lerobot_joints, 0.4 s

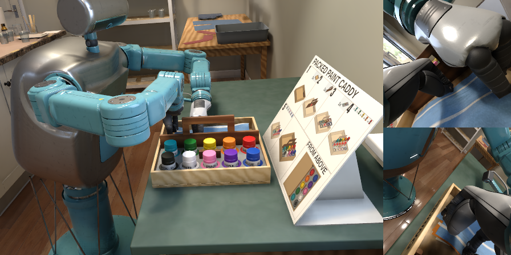R joints 111 35 -94 125 99 -60 -8, 383 -43 26, -3 -17 -99, -13 98 -16, 0, tips 21 44 81, 17 49 125, 6 43 75. L joints 95 29 -87 111 79 -33 0, 478 -80 31, 6 -36 -93, -14 92 -37, 0, tips 13 -42 124, 17 -49 125, 5 -47 125. Torso joints 136. Base. Camera 654 -983 518, -19 89 -42, 98 18 -7
{"right_j1.pos": 111.5, "right_j2.pos": 34.9, "right_j3.pos": -93.9, "right_j4.pos": 125.3, "right_j5.pos": 98.5, "right_j6.pos": -59.7, "right_j7.pos": -8.2, "right_grip.pos": 0, "right_thumb_x.pos": 21.1, "right_thumb_y.pos": 43.9, "right_thumb_z.pos": 80.5, "right_index_x.pos": 17.0, "right_index_y.pos": 48.8, "right_index_z.pos": 124.8, "right_middle_x.pos": 6.2, "right_middle_y.pos": 43.4, "right_middle_z.pos": 74.7, "left_j1.pos": 94.8, "left_j2.pos": 28.6, "left_j3.pos": -86.6, "left_j4.pos": 110.5, "left_j5.pos": 78.8, "left_j6.pos": -32.7, "left_j7.pos": -0.3, "left_grip.pos": 0, "left_thumb_x.pos": 13.4, "left_thumb_y.pos": -41.5, "left_thumb_z.pos": 124.0, "left_index_x.pos": 17.3, "left_index_y.pos": -49.4, "left_index_z.pos": 124.9, "left_middle_x.pos": 4.7, "left_middle_y.pos": -47.0, "left_middle_z.pos": 124.6, "t1.pos": 136.4, "forward.pos": 0.0, "left.pos": 0.0, "turn_left.pos": 0.0}

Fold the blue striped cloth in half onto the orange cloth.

{"right_j1.pos": 111.1, "right_j2.pos": 36.8, "right_j3.pos": -94.0, "right_j4.pos": 126.0, "right_j5.pos": 98.7, "right_j6.pos": -60.1, "right_j7.pos": -9.6, "right_grip.pos": 0, "right_thumb_x.pos": 21.3, "right_thumb_y.pos": 44.3, "right_thumb_z.pos": 79.8, "right_index_x.pos": 16.9, "right_index_y.pos": 50.6, "right_index_z.pos": 124.9, "right_middle_x.pos": 6.1, "right_middle_y.pos": 43.0, "right_middle_z.pos": 74.8, "left_j1.pos": 94.7, "left_j2.pos": 28.6, "left_j3.pos": -86.7, "left_j4.pos": 110.3, "left_j5.pos": 78.9, "left_j6.pos": -32.8, "left_j7.pos": -0.5, "left_grip.pos": 0, "left_thumb_x.pos": 16.9, "left_thumb_y.pos": -60.1, "left_thumb_z.pos": 116.4, "left_index_x.pos": 19.6, "left_index_y.pos": -34.8, "left_index_z.pos": 119.7, "left_middle_x.pos": 4.9, "left_middle_y.pos": -42.0, "left_middle_z.pos": 121.9, "t1.pos": 136.0, "forward.pos": 0.0, "left.pos": 0.1, "turn_left.pos": 0.0}
